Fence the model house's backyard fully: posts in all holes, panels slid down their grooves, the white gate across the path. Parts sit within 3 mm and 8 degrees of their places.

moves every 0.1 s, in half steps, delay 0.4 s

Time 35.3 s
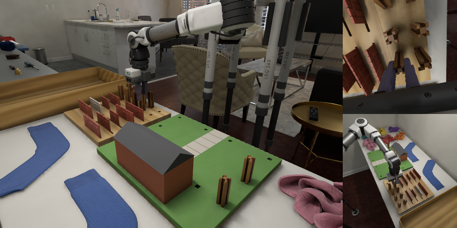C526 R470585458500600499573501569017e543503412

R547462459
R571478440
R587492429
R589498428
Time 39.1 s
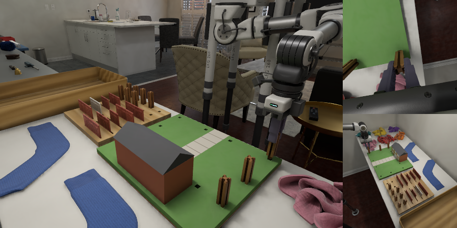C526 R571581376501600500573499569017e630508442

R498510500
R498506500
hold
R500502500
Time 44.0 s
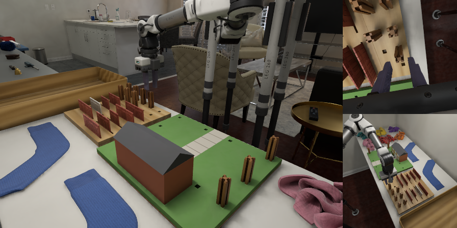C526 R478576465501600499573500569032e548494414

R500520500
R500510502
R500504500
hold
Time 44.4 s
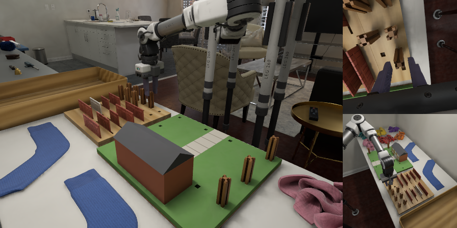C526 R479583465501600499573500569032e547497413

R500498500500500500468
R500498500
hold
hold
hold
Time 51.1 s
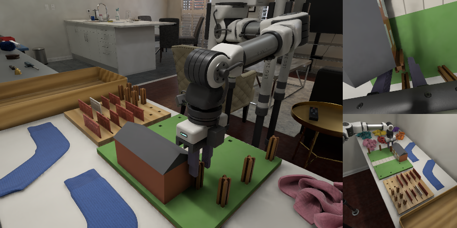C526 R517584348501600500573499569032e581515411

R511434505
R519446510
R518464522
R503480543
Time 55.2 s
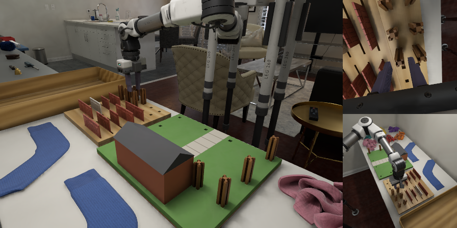C526 R460579468501600500573500569032e531498417

hold
R500500498
R500500500500500500468
hold
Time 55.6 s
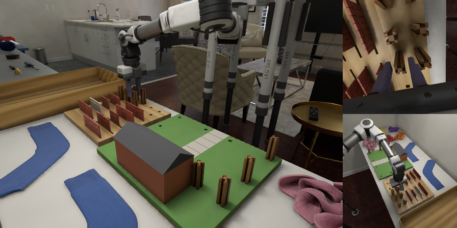C526 R460585468500600500573500569032e529501417

R500500500
hold
hold
hold
R500494500
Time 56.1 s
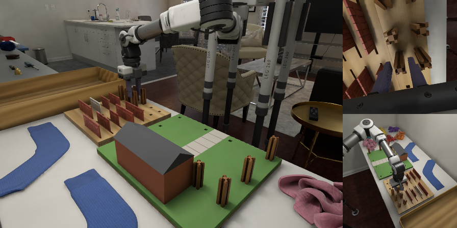C526 R460585468500600500573500569025e530501416

R500480500
R504464496
R511452491
R527452479
R551466459
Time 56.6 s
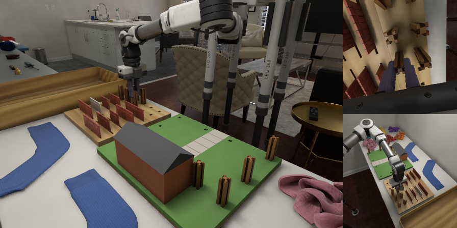C526 R460584468500600500573500569017e530501416

R571482442
R584494435
R586498433
R588502432
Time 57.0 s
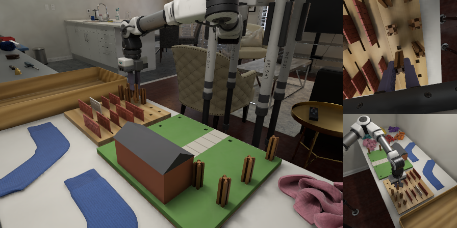C526 R463576466500600500573501568017e535496416

R587502429
R586502431
R586500431
R586502431
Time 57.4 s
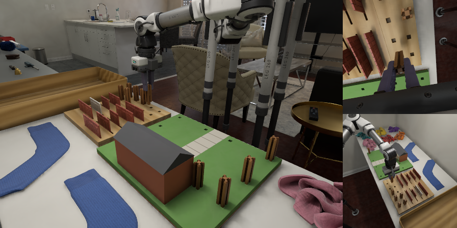C526 R479573453499600500573501568017e557494413

R586502431
R586502431
R587500429498500498500
R587502429
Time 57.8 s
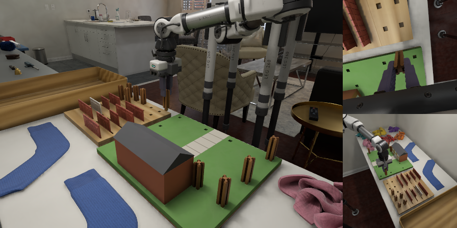C526 R497573439500600500573500569017e582495415

R586502431
R586502431
R584502431
R582504435
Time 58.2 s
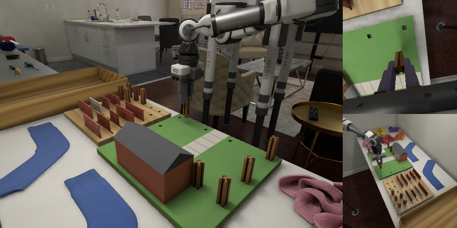C526 R516574425500600500573500568017e604496423

R573506442
R560512452
R542518467
R522520480
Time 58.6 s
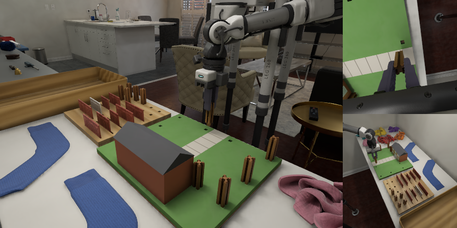C526 R534574410500600500573500568017e619498434

R509516491
R500508498
hold
hold
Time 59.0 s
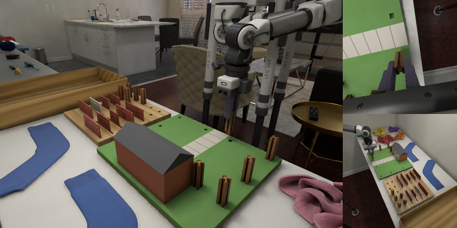C526 R547577400501600500573500568017e626501440

hold
R500502500
R500506500502500500500
R500510500
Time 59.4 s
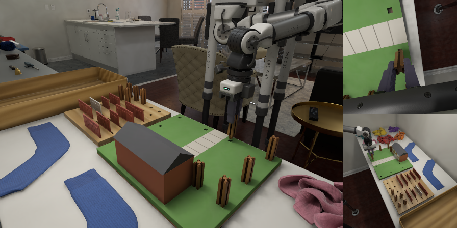C526 R548579399501600500573500568017e627502439

R500512500
R500512500
R500510500
R500510500
R500512500
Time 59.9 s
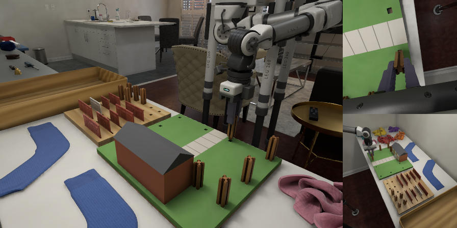C526 R548580399501600501573499568017e626503439

R500512500
R500510500
R500508500
hold
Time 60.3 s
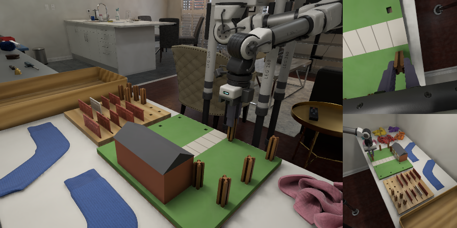C526 R548582399501600501573499568017e626504439

R500504500
hold
R500500500
hold
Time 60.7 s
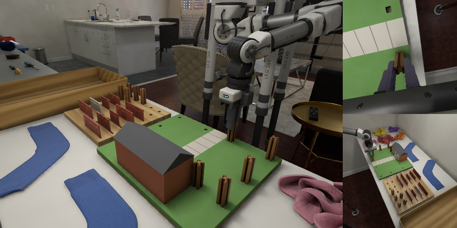C526 R548584399501600501573499568017e626505438

hold
hold
hold
hold
R500500500500500500515
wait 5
R500498500
R500484500
R498468502
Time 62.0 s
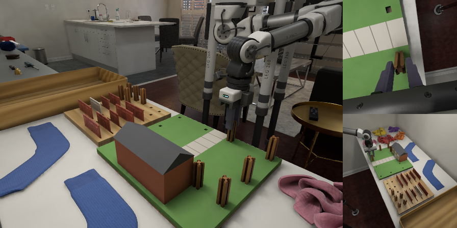C526 R548584399501600501573499568031e626505438

R493454507
R484450516
R463460538
R441474558
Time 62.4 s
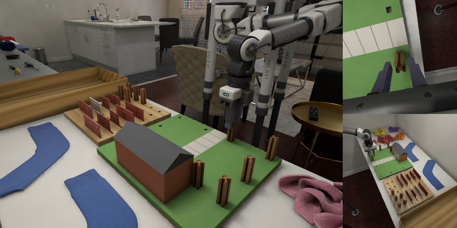C526 R548582399501600500573499568032e626504439

R428488570
R423496576
R421498580
R421498580
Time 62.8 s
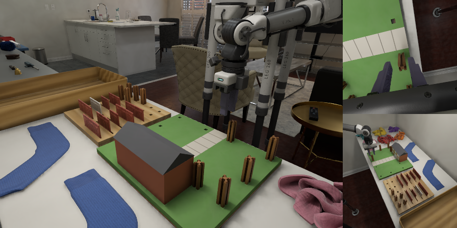C526 R543573405500600501573499568032e625499439

R421498578
R421500578
R421500578
R423498578
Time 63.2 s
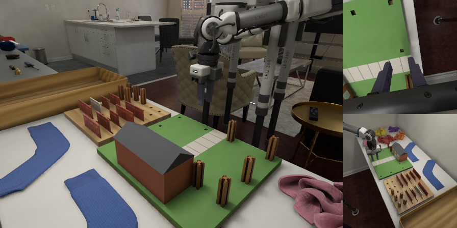C526 R526572420501600500573499568032e615495431

R423498576e397524454
R421498576e388532457
R419500575e383516469
R421498576e377496484
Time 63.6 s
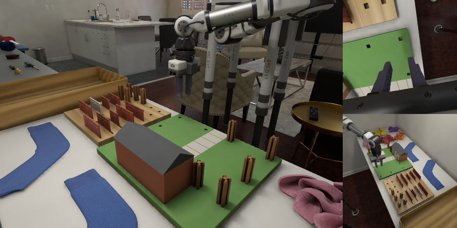C526 R509572437501600500573499568032e598493421

R423498578e376494494
R423498576e375496504
R425500572e380498513
R430502567e394500516
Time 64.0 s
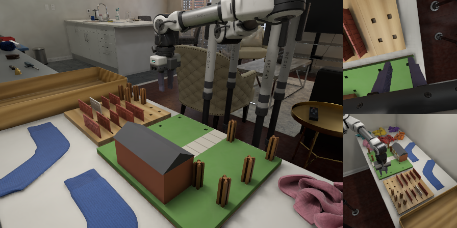C526 R493571452501600500573499569032e575496413

R443510556e409504520
R457516543e430512516
R475520525
R487518511
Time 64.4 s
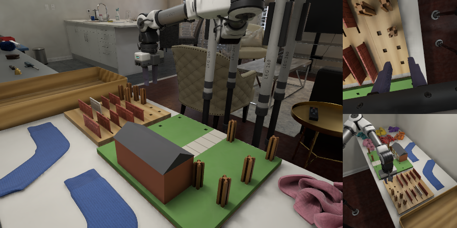C526 R477571468501600500573500569032e549494413

hold
hold
R500500500
hold
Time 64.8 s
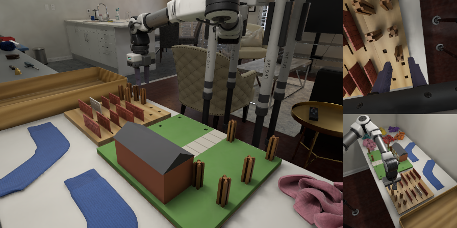C526 R469574476501600500573500569032e534496416

R500502500
R500512500498500500500
R500524500
R500534502
R500540500
R500532500
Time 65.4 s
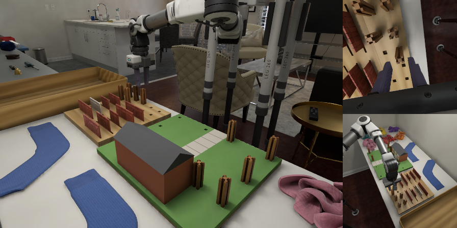C526 R468575476500600500573500568032e533497416

R500520500
hold
R500504500
hold
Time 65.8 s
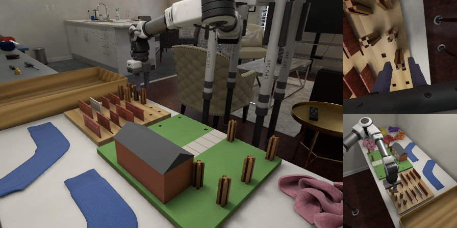C526 R468582476501600499573500568032e531500416

R500500500500500500468
hold
hold
hold
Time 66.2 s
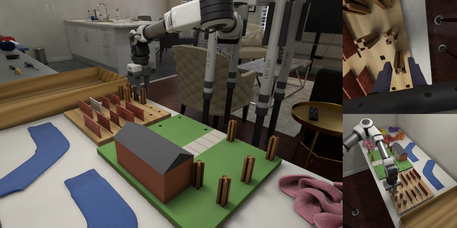C526 R468585476500600499573500568032e530501416

hold
hold
R500492500
R500478500
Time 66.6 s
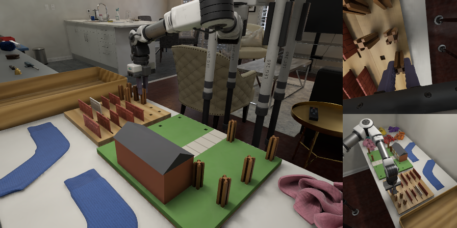C526 R468585476500600499573500568017e530501416

R504462496
R509452491
R525454475
R550468453
R568484435
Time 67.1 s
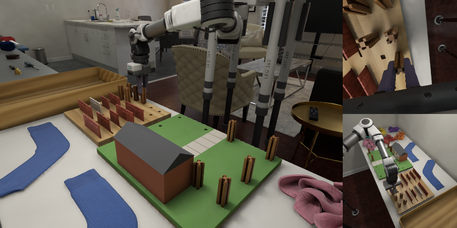C526 R468583476500600499573501568017e531500416

R577494426
R579500426
R579502426
R579502426
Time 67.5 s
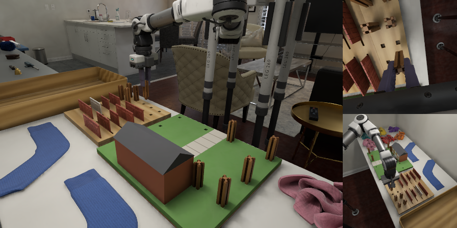C526 R474574471500600499573500568017e541495415

R579502424
R577502424
R577502424
R579502426
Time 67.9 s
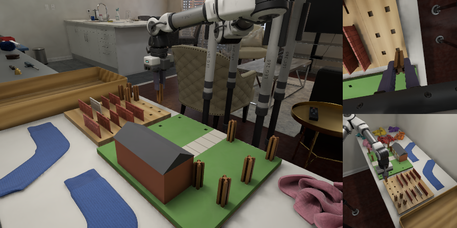C526 R490573455500600499573500568017e567495412

R579502426
R577502426
R572504430
R561508441
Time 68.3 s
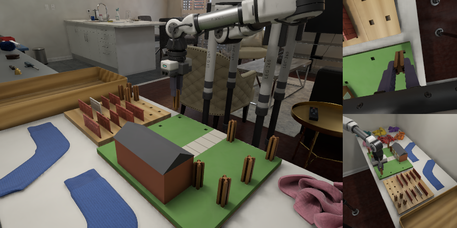C526 R507574440500600500573500568017e592496417

R550516453
R532520467
R516520482
R505514493
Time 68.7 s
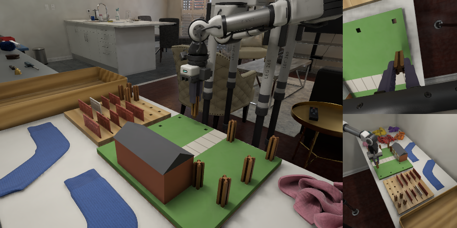C526 R523574425500600500573500568017e611499427

hold
hold
hold
R500502502
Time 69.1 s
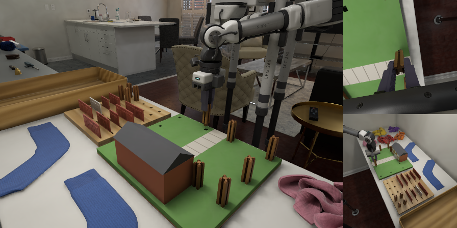C526 R531578418501600500573500568017e618501431

R500506502
R500510500
R500512500
R500512500
R500510500
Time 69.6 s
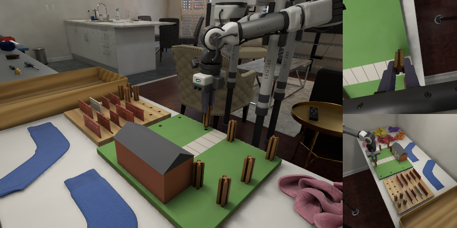C526 R531579417501600500573500568017e618501431

R500510500
R500510500
R500512500
R498512500
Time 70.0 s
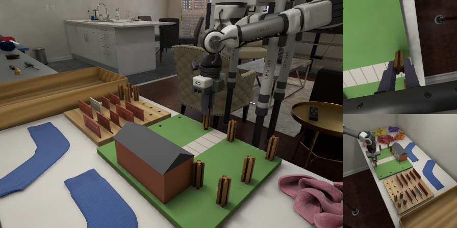C526 R531581417501600500573500568017e617502431

R498508500
R500504500
R500500500
hold
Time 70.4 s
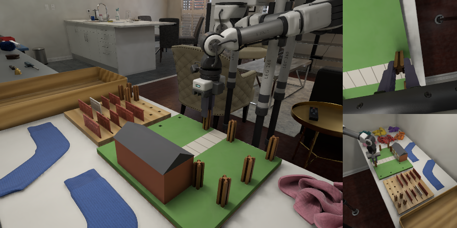C526 R531583417501600500573500568017e617504430

hold
hold
hold
hold
R500500500500500500515
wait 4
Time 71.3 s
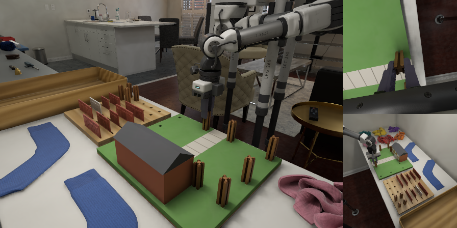C526 R531584417501600500573500568017e617504430

hold
R500494500
R500480500
R498464502
R491450509
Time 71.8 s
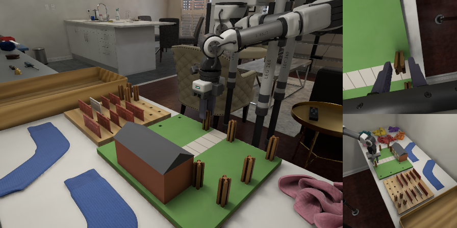C526 R531584417501600500573500568032e617504430

R475450521
R449464541
R427480556
R414490567
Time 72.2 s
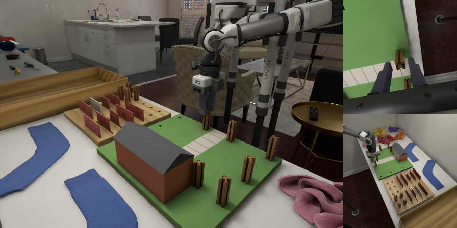C526 R530579418501600500573500568032e617502431

R412496568
R412500568
R412500568
R412498568
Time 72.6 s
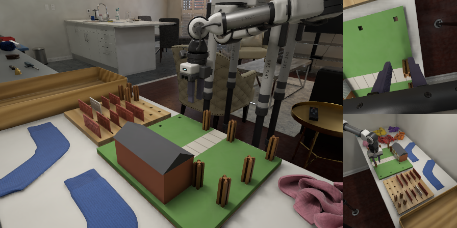C526 R519572427501600499573500568032e609497426

R412498568
R412498568
R412498568
R412498568
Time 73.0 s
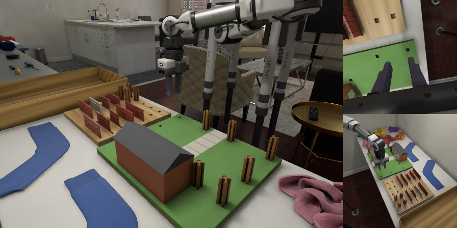C526 R500572441501600499573500568032e587495416

R412498568
R410498568
R412500568
R416500565
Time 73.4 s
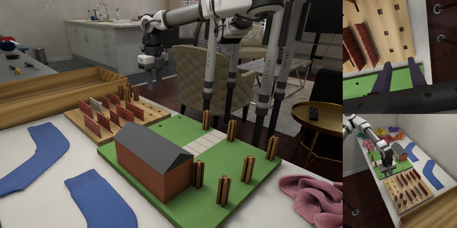C526 R481571455501600499573500569032e561493413

R425504558
R438510547
R456518533
R476520517
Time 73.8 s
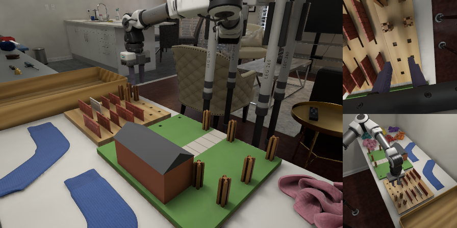C526 R462571470501600499573500569032e536494417

R491516507
R498508502
hold
hold
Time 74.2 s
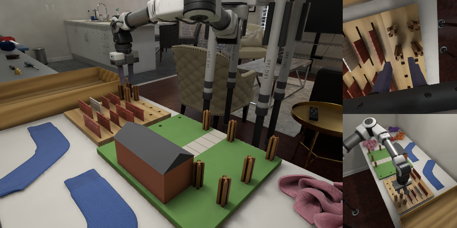C526 R451574478501600499573500569032e519496423

R500512500
R498524500
R498536500502500500500
R498538500
R500532500
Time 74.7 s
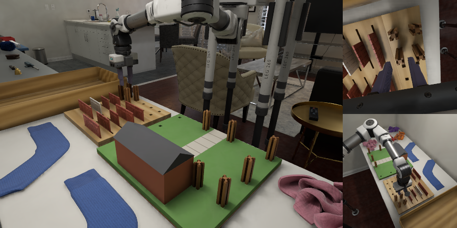C526 R450575479500600499573500568032e518497423

R500520502
R500510500
hold
hold
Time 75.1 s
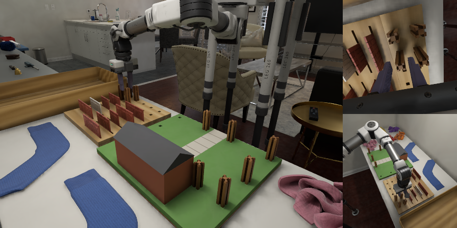C526 R450582479500600500573500569032e517501423

R500500500500500500468
hold
hold
hold
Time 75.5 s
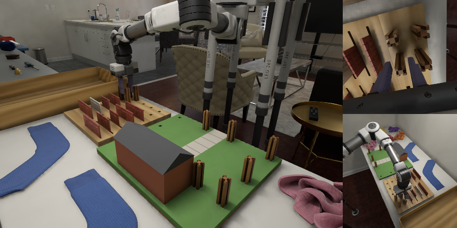C526 R450585479500600500573500568032e516502423

hold
hold
R500496500
R500482500
R502464498
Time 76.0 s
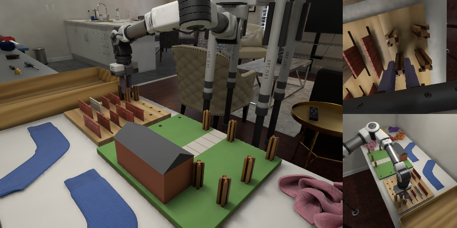C526 R450585479500600500573500568017e516502423

R506442487
R514428469
R527432441
R538450416
R544468398
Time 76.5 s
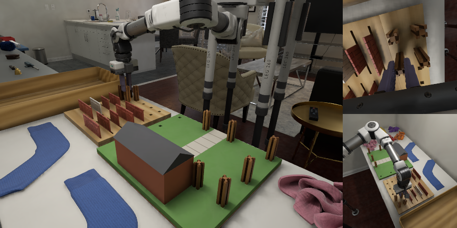C526 R450581479500600500573500568017e517500423

R546480395
R546488393
R544494392498500500500
R542498392
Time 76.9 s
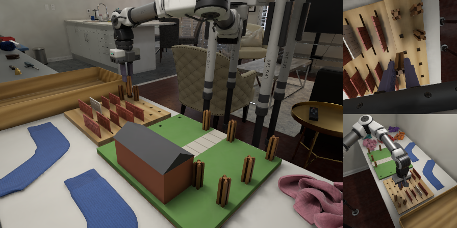C526 R455568468500600500573500569017e529494419

R540502392
R539506390
R537512389
R533518389
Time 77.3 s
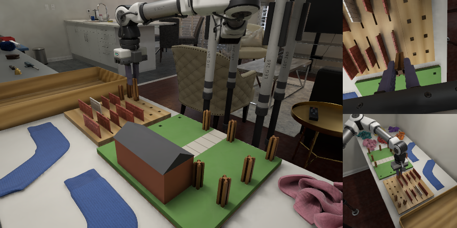C526 R465565445500600500573500568017e548494414

R527524390
R518532393
R513538403
R505540420
